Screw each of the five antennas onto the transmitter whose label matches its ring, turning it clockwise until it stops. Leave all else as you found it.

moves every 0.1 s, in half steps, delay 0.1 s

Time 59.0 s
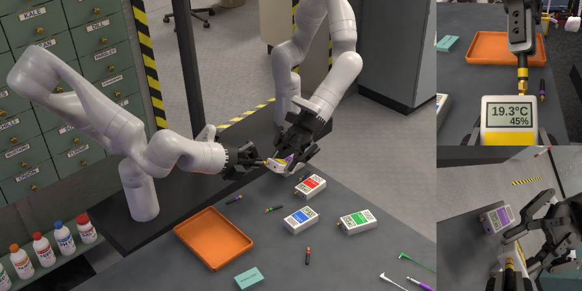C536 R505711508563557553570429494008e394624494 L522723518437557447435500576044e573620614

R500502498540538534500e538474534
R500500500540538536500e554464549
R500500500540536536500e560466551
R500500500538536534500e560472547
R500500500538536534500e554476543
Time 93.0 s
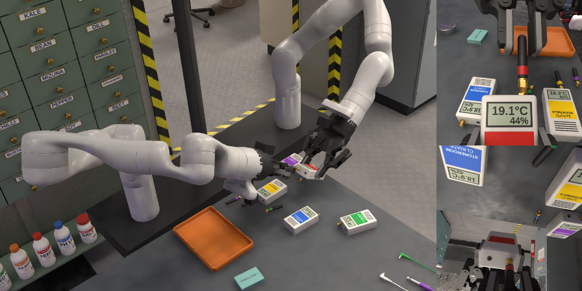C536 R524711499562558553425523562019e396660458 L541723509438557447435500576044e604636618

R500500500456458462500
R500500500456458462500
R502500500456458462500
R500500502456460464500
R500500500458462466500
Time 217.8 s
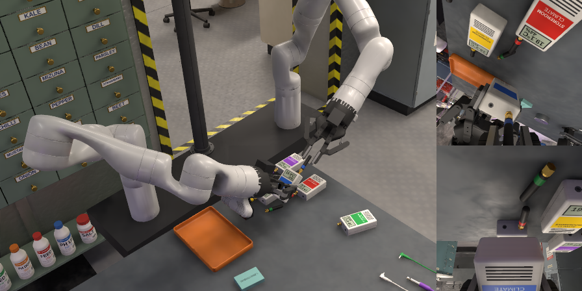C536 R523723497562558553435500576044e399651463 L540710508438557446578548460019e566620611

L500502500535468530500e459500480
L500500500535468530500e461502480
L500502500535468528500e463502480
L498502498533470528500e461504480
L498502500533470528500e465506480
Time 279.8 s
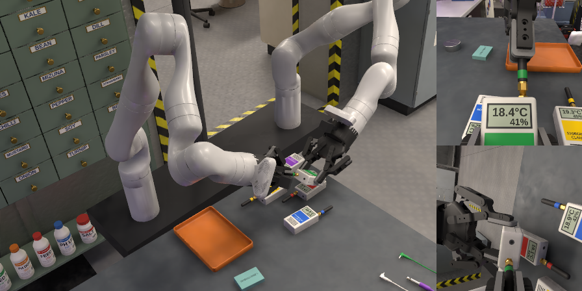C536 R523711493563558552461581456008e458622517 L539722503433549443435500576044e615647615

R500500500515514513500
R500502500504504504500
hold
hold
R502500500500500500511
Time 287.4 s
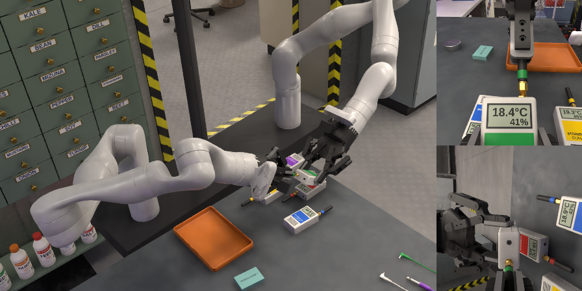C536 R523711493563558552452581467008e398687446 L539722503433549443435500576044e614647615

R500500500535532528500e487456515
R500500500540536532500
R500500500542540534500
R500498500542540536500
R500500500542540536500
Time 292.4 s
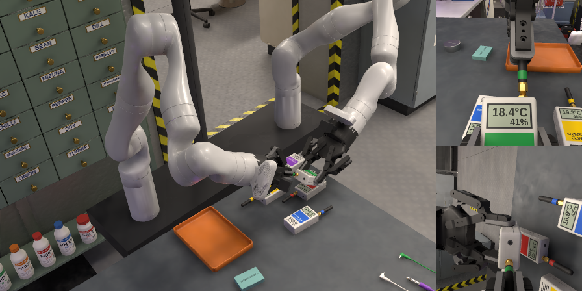C536 R523711493562559552452581466008e454620515 L539722503433548443435500576044e615647615

hold
R498500500
hold
R498498500500500500500
hold
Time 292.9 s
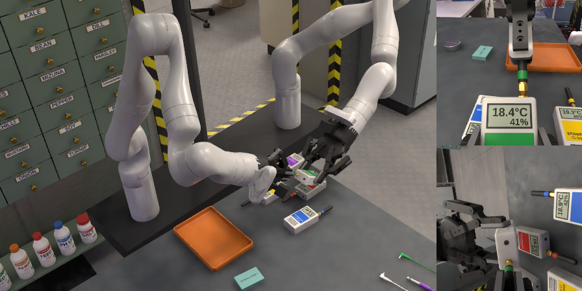C536 R523711493562558552448581472008e454620515 L539722503433548443435500576044e615647615

hold
R500500500
R500500500500500500511
hold
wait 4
R500500500498498498500
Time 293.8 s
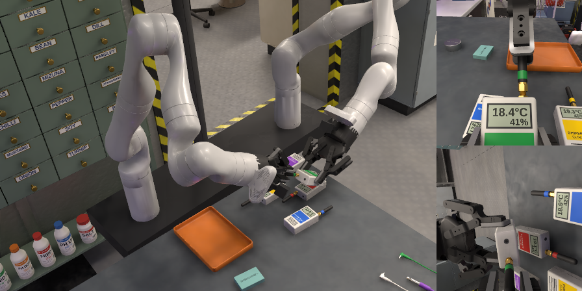C536 R523711493562558552448581472019e454620515 L539722503434549443435500576044e614647615

R500500500485488489500
R500500500473476477500
R500500500467468474500e479496489
R500502498465466472500e465494482
R500498498465466470500e459492480
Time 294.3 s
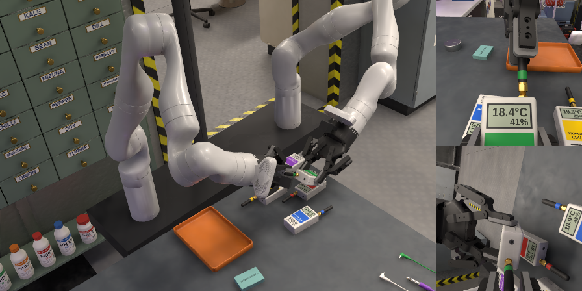C536 R523711493562559552474578443019e450619512 L539722503434549443435500576044e614647615

R500498500465468470500e457494480
R500498500463466470500e457494480
R498500500463466472500e459496478
R498500500463466472500e459498478
R500500500463466470500e459500476
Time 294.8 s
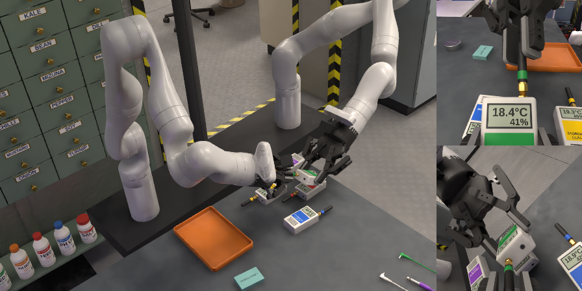C536 R523711493562559552518554418019e438618506 L539722503434549443435500576044e614647615

R500500500463466470500e459504474
R500500498463466470500e459506472
R500500498462464468500e457508470
R500500500460464468500e454510466
R498500500460464468500e452514464
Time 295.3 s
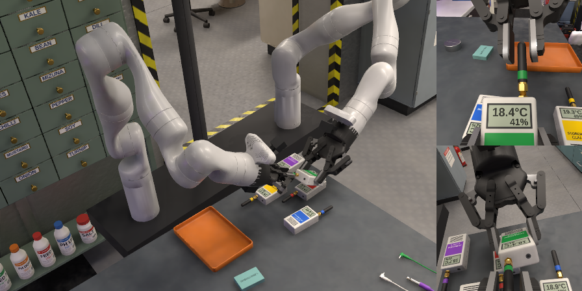C536 R523711493562559552557510419019e426620498 L539722503434549443435500576044e614647615

R498500500460462468500e452516462
R500500500462464468500e452522460
R500498502464466468500e452524458
R500500500465466470500e456524462
R500500500463466470500e469520471
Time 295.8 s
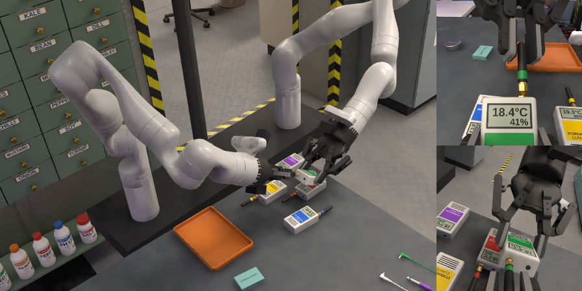C536 R523711493562558552577467444019e416625489 L539722503434549443435500576044e614647615

R500500500463466470500
R498500500463466470500
R500500500462464468500
R500500500462464468500
R500500500462464468500
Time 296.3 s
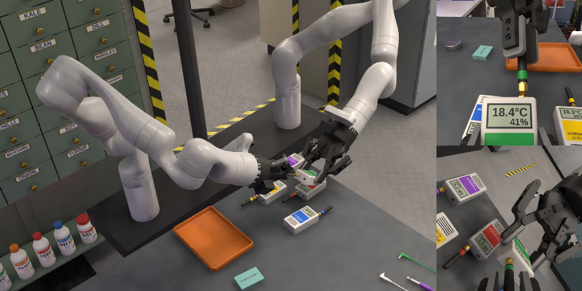C536 R523711493563558552570429495019e408630481 L539722503434549443435500576044e614647615

R500500500460464468500
R500500500460462468500
R500500502460462468500e479528473
R500502498458462466500
R500500500458460464500
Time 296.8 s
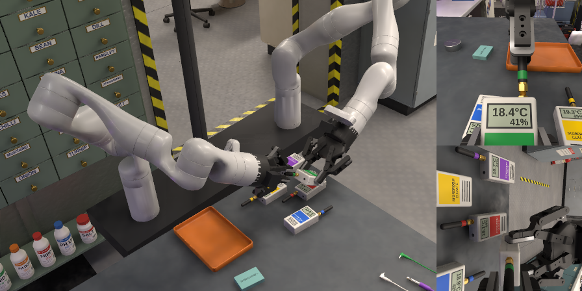C536 R523711493562559552541419542019e404635476 L539722503433549443435500576044e614647615

R500500500458460464500
R500500500456462466500
R500500502456460464500
R500500500456458464500
R500502498456460464500
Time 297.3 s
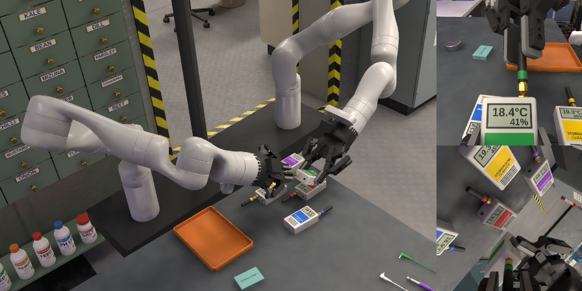C536 R523711493563559551486444582019e398645468 L539722503434549443435500576044e614647615

R500498502456458462500
R498500500454458464500
R500500498454458464500
R502500502454456462500
R500502500454456462500
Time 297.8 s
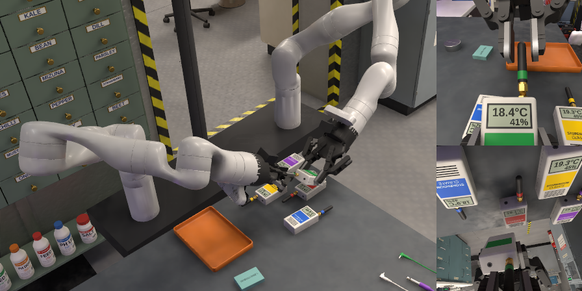C536 R523711493563559551439496579019e395656460 L539722503434549443435500576044e614647615

R500500502454456462500
R500500500456458464500
R500500500456460464500
R500500500456460464500
R500500500456460466500
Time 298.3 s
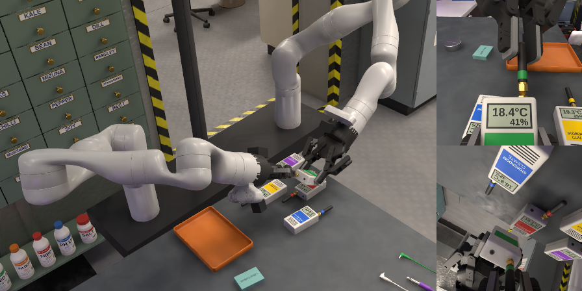C536 R523711493563558551422549539019e394668454 L539722503434549443435500576044e614647615

R502500500456460466500e509550476
R502500502458460466500e511552475
R500502500458460466500
R500498500458460466500
R500500500461464470500
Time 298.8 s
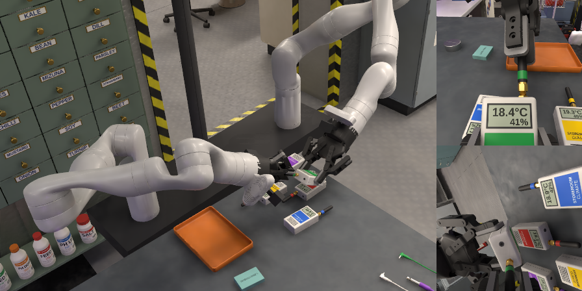C536 R523711493563558552440579484019e396682448 L539722503434549443435500576044e614647615

R500500502465468472500
R500500502475476479500
hold
hold
R500500500500500500500
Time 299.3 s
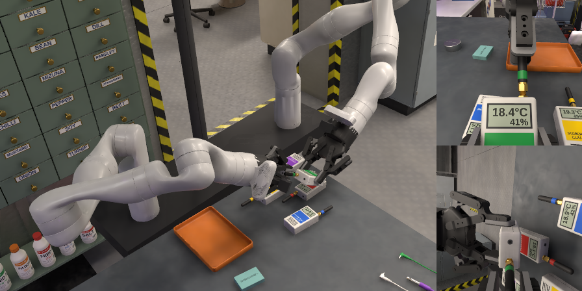C536 R523711493563558552458581460019e398687446 L539722503434549443435500576044e614647615

R500500500500500500481
hold
hold
hold
hold
R500500500
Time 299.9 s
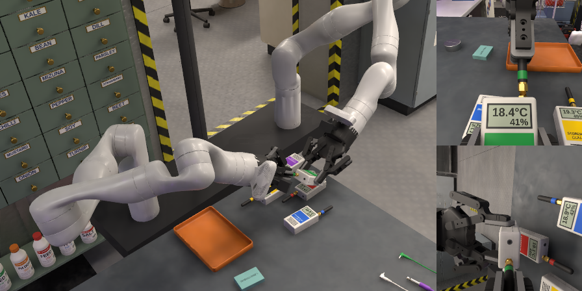C536 R523711493563558552458581460008e398687446 L539722503433549443435500576044e614647615

hold
hold
R500500500506506506500
R500500500521520517500
R500500500533530526500e489456515
R500500500538536532500
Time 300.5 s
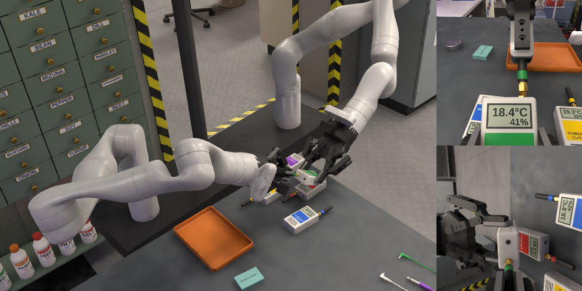C536 R523711493563558552450581469008e397685447 L539722503434549443435500576044e614647615

R500500500540538534500
R500500500542540534500
R500500500542540536500
R500500500542540536500
R500500500542540536500
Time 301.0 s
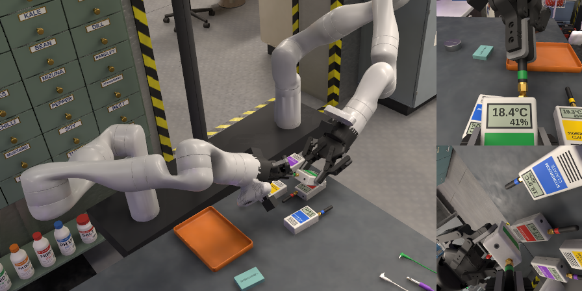C536 R523711493562558552423557528008e395669453 L539722503434549443435500576044e615647615

R500500500542542536500
R500500500544542536500
R500500500544542536500
R500500500544542538500
R500498500544544538500
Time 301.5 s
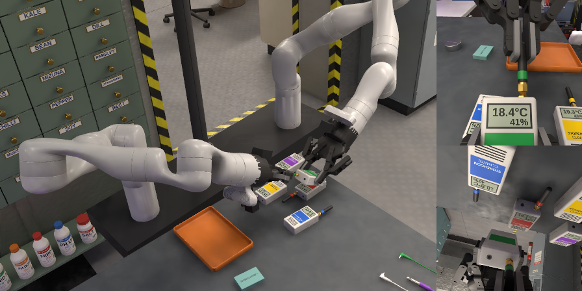C536 R523711493563558552432508573008e395657460 L539722503434549443435500576044e614647615

R500500500544544538500
R500500500544544538500
R500500500544542538500
R500500500544542538500
R500500500544542538500
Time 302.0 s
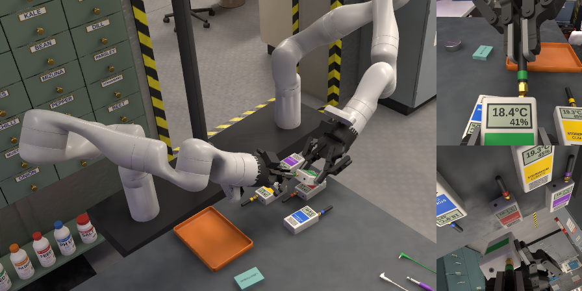C536 R523711493563558552474453584008e398646467 L539722503434549443435500576044e614647615

R500500500544542538500
R500500500542542536500
R500500500542540536500
R500500500542540536500
R502500500540538534500
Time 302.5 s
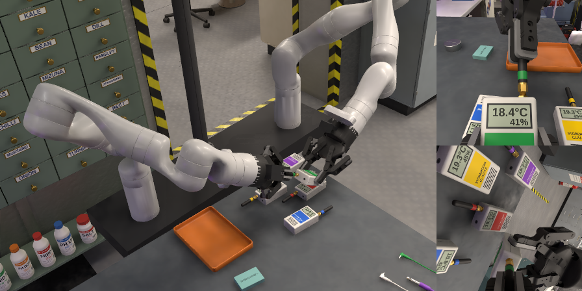C536 R523711493563558552526421556008e403637475 L539722503434549443435500576044e614647615

R500500500538538534500e517476523
R500500500540538534500
R500500500540538534500
R500500498538538532500
R500500500538536532500
